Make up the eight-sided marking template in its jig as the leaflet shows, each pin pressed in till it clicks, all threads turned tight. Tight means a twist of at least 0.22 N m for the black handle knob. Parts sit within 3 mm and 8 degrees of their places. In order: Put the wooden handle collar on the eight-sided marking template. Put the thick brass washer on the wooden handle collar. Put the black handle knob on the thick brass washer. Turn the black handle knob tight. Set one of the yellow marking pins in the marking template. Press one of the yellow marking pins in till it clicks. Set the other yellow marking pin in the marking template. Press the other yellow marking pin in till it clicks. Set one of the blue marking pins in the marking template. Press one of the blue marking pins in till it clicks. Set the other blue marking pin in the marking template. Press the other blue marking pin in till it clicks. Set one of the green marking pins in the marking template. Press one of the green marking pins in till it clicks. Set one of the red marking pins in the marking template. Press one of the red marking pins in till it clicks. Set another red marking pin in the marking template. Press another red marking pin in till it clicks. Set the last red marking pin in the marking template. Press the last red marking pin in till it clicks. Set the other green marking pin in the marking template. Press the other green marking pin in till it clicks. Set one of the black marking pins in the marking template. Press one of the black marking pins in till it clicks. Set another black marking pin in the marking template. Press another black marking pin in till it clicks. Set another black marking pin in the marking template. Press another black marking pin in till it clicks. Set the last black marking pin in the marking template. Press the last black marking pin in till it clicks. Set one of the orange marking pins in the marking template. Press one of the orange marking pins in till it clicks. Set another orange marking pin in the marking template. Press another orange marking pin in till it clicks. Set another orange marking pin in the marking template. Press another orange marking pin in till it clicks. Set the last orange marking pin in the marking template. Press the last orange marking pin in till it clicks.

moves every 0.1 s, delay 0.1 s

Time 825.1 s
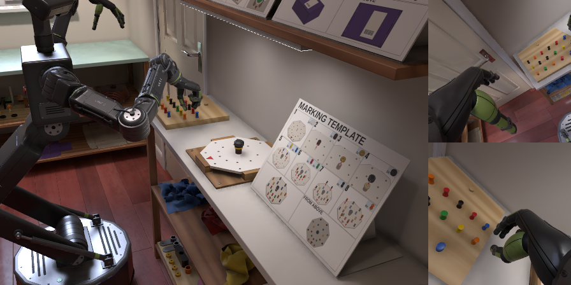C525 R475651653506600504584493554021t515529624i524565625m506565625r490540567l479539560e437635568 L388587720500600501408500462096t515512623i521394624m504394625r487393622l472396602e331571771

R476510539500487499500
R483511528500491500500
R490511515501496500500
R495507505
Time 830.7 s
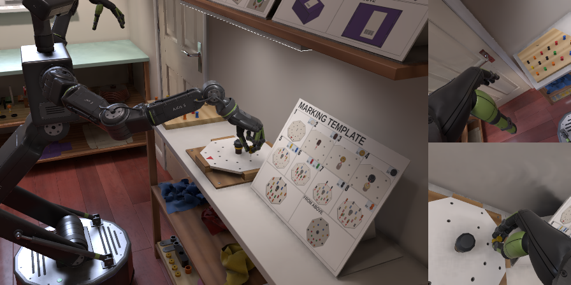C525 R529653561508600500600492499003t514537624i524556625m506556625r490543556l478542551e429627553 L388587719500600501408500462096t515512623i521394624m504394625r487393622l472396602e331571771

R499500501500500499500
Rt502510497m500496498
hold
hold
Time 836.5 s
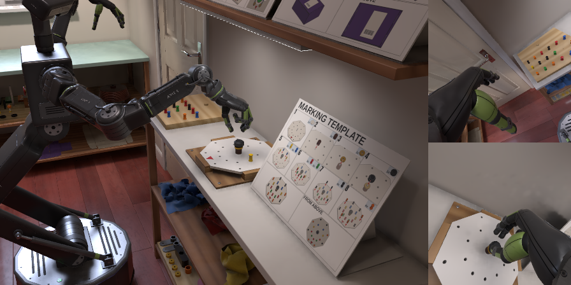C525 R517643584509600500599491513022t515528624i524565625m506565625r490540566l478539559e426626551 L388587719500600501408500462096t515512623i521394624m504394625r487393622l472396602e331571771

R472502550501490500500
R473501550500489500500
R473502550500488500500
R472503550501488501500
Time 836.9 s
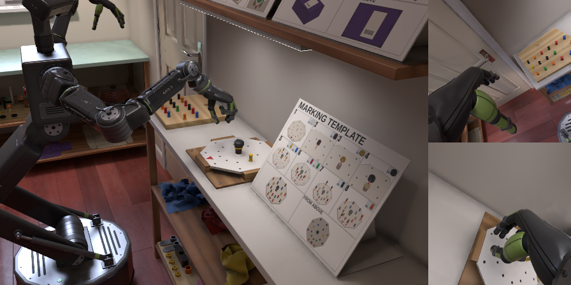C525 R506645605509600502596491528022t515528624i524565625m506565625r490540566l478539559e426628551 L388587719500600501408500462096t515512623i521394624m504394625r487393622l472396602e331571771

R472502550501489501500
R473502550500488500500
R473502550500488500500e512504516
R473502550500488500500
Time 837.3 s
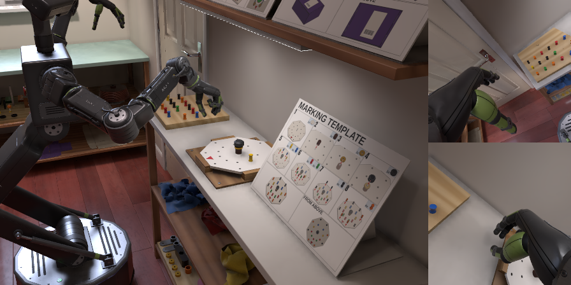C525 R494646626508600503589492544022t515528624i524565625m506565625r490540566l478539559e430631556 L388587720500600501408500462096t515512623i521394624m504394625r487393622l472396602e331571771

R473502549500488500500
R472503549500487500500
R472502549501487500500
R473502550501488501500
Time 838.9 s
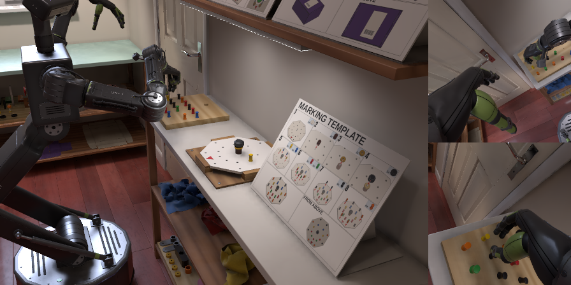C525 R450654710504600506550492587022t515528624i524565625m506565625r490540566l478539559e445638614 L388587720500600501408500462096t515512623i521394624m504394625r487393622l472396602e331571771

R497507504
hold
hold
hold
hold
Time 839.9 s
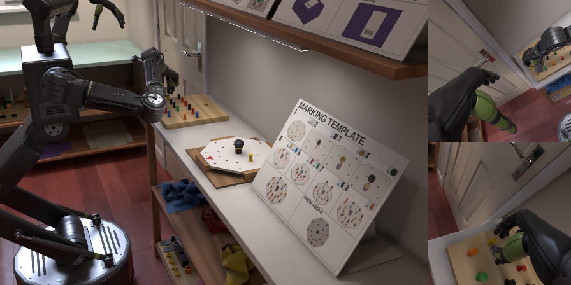C525 R449657712504600507549492587022t515528624i524565625m506565625r490540566l478539559e444640617 L388587720500600501408500462096t515512623i521394624m504394625r487393622l472396602e331571771

hold
R499505500t500505500i500495500m500495500
R499511501
R499512500t500505500i500495500m500494500
R499509499t500505500i500495500m500494500
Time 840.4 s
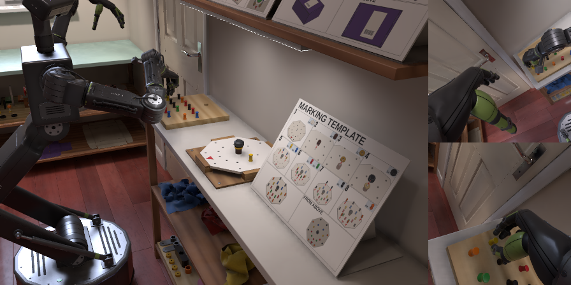C525 R449659712505600507549492587015t515531624i524562625m506562626r490540566l478539559e444641617 L388587720500600501408500462096t515512623i521394624m504394625r487393622l472396602e331571771

Rt500504500i500495500m500494500
Rt500504500i500495500m500494500
Rt500500499m500499500
Rt501506498i499498499m500498498
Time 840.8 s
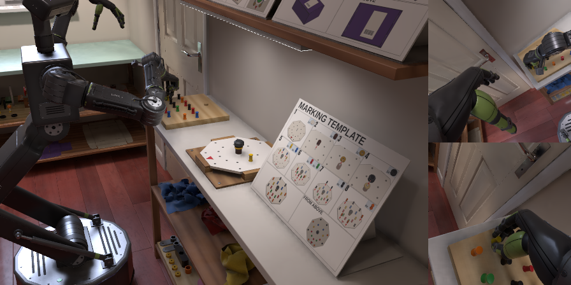C525 R449662712504600507549492587007t515535625i524557626m506556626r490540566l478539559e443643617 L388587720500600501408500462096t515512623i521394624m504394625r487393622l472396602e331571771

Rt501512496i498496498m500496497r500500497l501501498
Rt502516495i498494497m499493496
R499498498t501512497i499494498m499495498r500500497l501501497
R499488499r500500497
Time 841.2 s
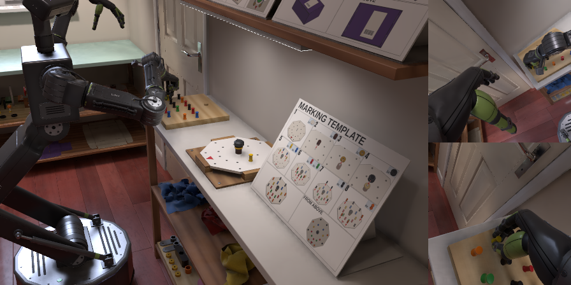C525 R449662712504600507549492587004t515537624i524557625m506555625r490540564l479540558e444643617 L388587720500600501408500462096t515512623i521394624m504394625r487393622l472396602e331571771

R500477498m500495498r500500497l500500498
R503471493500501500500t501510496i498493497r500500497l500500498
R508472485500502500500
R516478470500505500500r500501497l500501498
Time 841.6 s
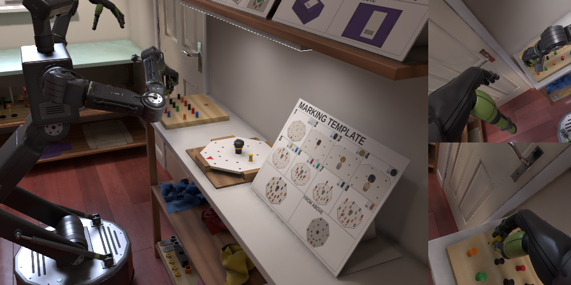C525 R449654711505600507550492586004t515537624i524557626m506555625r490540561l479540555e445639617 L388587720500600501408500462096t515512623i521394624m504394625r487393622l472396602e331571771

R523485457500507500500e505492464
R527492451500508500500
R528496450500509500500m500496498r500501498l500501498
R527499450500510501500
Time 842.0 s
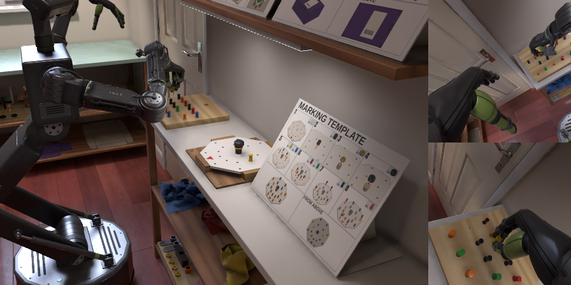C525 R458647695505600507557492581004t515537624i524557625m506554625r490541558l478541553e446635604 L388587720500600501408500462096t515512623i521394624m504394625r487393622l472396602e331571771

R527499450500511500500
R527500450500512500500r499501499l500500499
R528500450500513500500
R528500450499513500500
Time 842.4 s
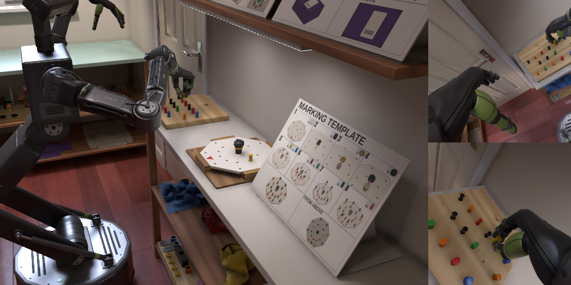C525 R470647674506600506570491571004t515537624i524557625m506554625r490542556l478542552e444636586 L388587720500600501408500462096t515512623i521394624m504394625r487393622l472396602e331571771

R527500450499513500500t500512496r500501500e488494466
R527500450500513500500i499493498e486493466
R527500451500513500500
R527500451499513500500
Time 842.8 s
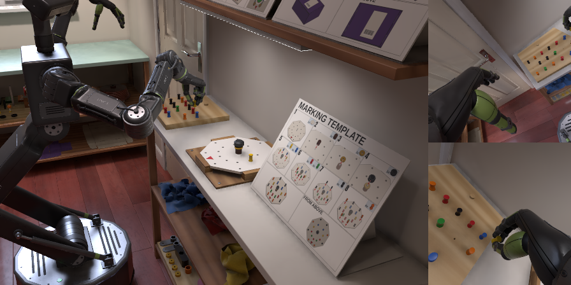C525 R483648652507600505582492556004t515537624i524557625m506554625r490543556l478542551e438634570 L388587720500600501408500462096t515512623i521394624m504394625r487393622l472396602e331571771

R527500451499513500500t501513496m500495498
R527499451500513499500
R527499451500512499500
R527500450500511500500
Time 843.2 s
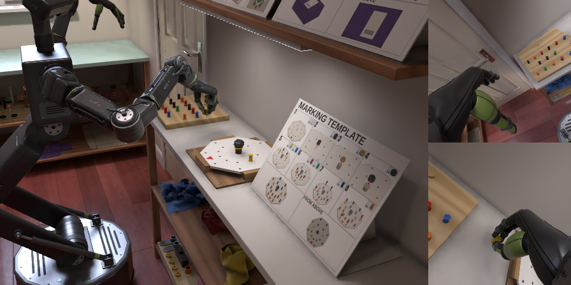C525 R495648631508600503592492539003t515537624i524557625m506555625r490543556l478542551e432632560 L388587720500600501408500462096t515512623i521394624m504394625r487393622l472396602e331571771

R528500450500511500500
R528500451499510500500
R527501452499509500500
R525503456500508499500
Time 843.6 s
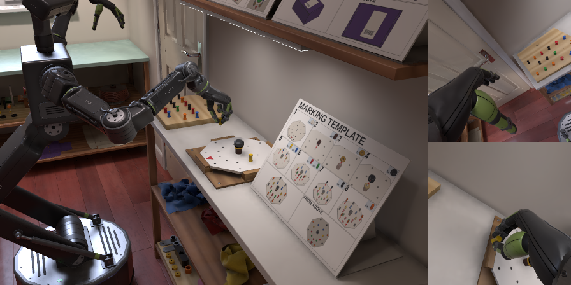C525 R507649609507600502597492524003t515537624i524557625m506555625r490543556l478542551e428631554 L388587719500600501408500462096t515512623i521394624m504394625r487393622l472396602e331571771

R521506462500506499500e496495494
R514509474t501512496i498492497
R507509486499502499500
R501506495499501500500
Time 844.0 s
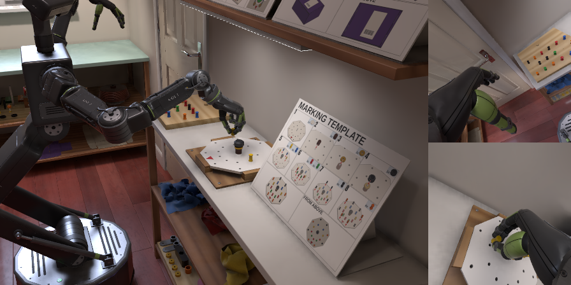C525 R516651593508600502598492516003t515537624i524557625m506555625r490543556l478542551e426629551 L388587719500600501408500462096t515512623i521394624m504394625r487393622l472396602e331571771

hold
R499499501
hold
hold
R499498501
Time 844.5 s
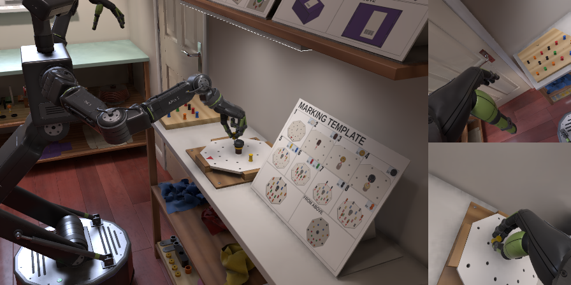C525 R517654591508600501599492515003t515537624i524557625m506555625r490543556l478542551e426630551 L388587719500600501408500462096t515512623i521394624m504394625r487393622l472396602e331571771

R499498502
R498497503
hold
hold
hold
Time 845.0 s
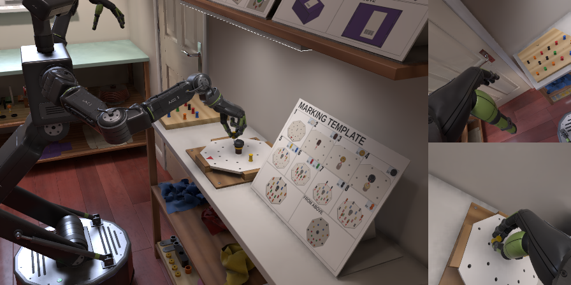C525 R517653592508600501599492515003t515537624i524557625m506555625r490543556l478542551e426630551 L388587719500600501408500462096t515512623i521394624m504394625r487393622l472396602e331571771

R499502501t502514495i498491497m499493497
R500505501t502517494i498489496m499492496
R499507500t502517493
R499507500
R499507500t503518493i497488495
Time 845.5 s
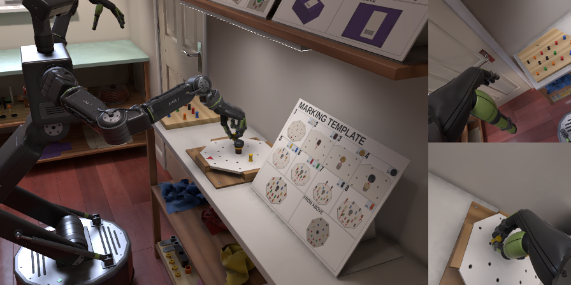C525 R517655592508600501599492515001t515538624i525557625m506553624r490543556l478542551e426630551 L388587719500600501408500462096t515512623i521394624m504394625r487393622l472396602e331571771

R499507500
R498509499
R499511499i496487495m500496499
R500510499
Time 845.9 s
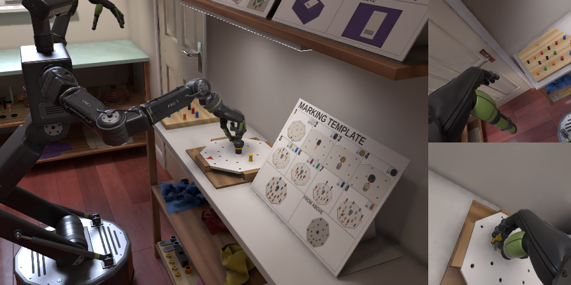C525 R517657592509600501598491515000t515539623i525557625m506552624r490543556l478542551e425631551 L387587720500600501408500462096t515512623i521394624m504394625r487393622l472396602e331571771

R499508500500500501500
R499507500
hold
Rt502512496i497489496m500497499
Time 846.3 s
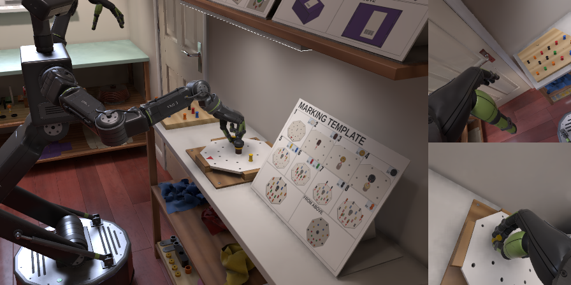C525 R517658592509600501598491515000t515539623i525557626m506551624r490543556l478542551e425631550 L387587720500600501408500462096t515512623i521394624m504394625r487393622l472396602e331571771

R500503500t501504499i499496499m500499500
R500500500t500499500i500501500m500501500
R500499501t500497500i500503500m500503500
R500496501t500495500i500505500m500506500
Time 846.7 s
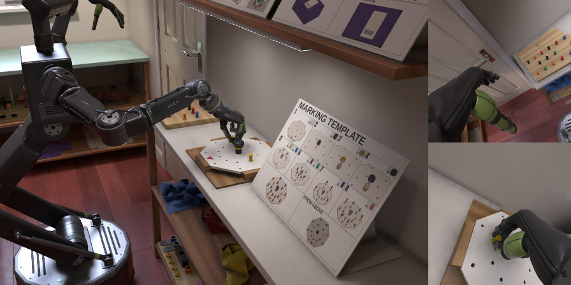C525 R517658592509600501598491515002t515538624i525558626m505552624r490543556l478542551e425631550 L388587720500600501408500462096t515512623i521394624m504394625r487393622l472396602e331571771

R501486501
R502478501t500498500
R501482501m500504500r500499501l500499501
Rm500504500r500499504l500500502
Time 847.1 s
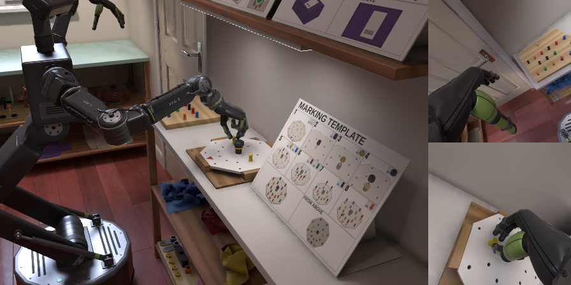C525 R517653592508600501599492515012t515533624i525563626m506557624r490543556l478542551e426630552 L388587719500600501408500462096t515512623i521394624m504394625r487393622l472396602e331571771

Rt500499501i499500500m500504501l501498505
Rm501502501r500497504l501499503
Rt500498501r500499505l501497504
Rr500499505l501499503
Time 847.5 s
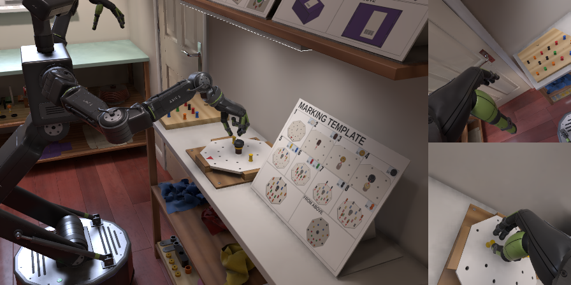C525 R518652592508600501599492515015t515532624i524563626m506562625r490541560l478540555e427630552 L388587719500600501408500462096t515512623i521394624m504394625r487393622l472396602e331571771

Rm500501500l501499503
R499499500r500500502
Rr500500501l500500502
Rr500500501
hold
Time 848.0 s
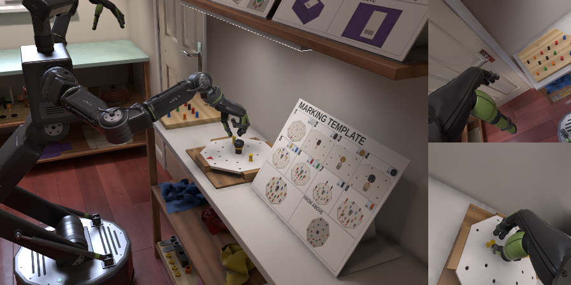C525 R518652592508600501599492515016t514531625i524563626m506563625r490540565l479539559e427630552 L388587719500600501408500462096t515512623i521394624m504394625r487393622l472396602e331571771

hold
R499499501t501506500i500493500m500495500
hold
Rt500506500i500493499m500495500
R499499501t500506500i500492499m500495500
Rt500505500m500495500
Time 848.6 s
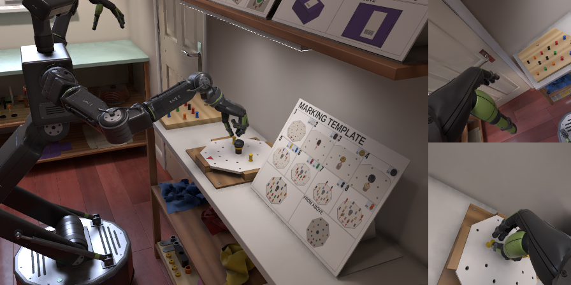C525 R518652592508600501599492515005t515537625i524556626m506558625r490540566l479539560e427630552 L388587719500600501408500462096t515512623i521394624m504394625r487393622l472396602e331571771

Rt500505500m500495500
Rt500503499i499499499m500499499
Rt500506498i499498499m500498499r500500498l500501498
R499500501i499497499r500500497
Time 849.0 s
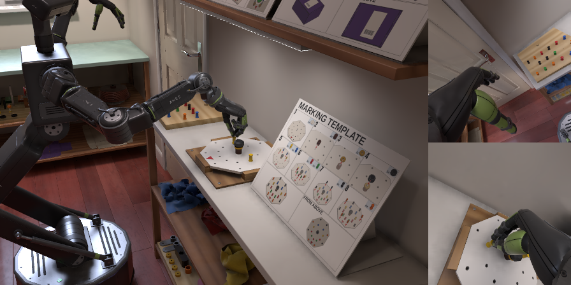C525 R518652592508600501599492515000t515541625i524551625m506553625r490540566l479539560e427630552 L388587719500600501408500462096t515512623i521394624m504394625r487393622l472396602e331571771

R499502501r500500497l501500497
R499506501r500500497l501500498
R499509500r500501498l500501498
R499515499r500501498
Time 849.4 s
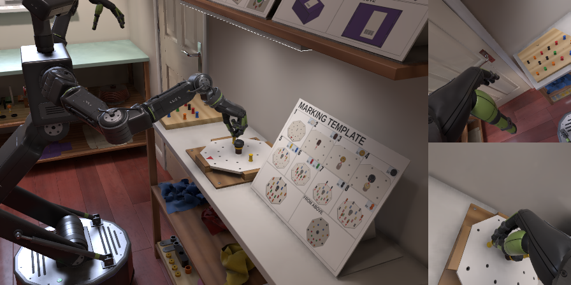C525 R518653592508600501598492515000t515543624i524551625m506553625r490540563l479539557e427630552 L388587719500600501408500462096t515512623i521394624m504394625r487393622l472396602e331571771

R500521498
R501523498l501500499
Ri499497499
hold
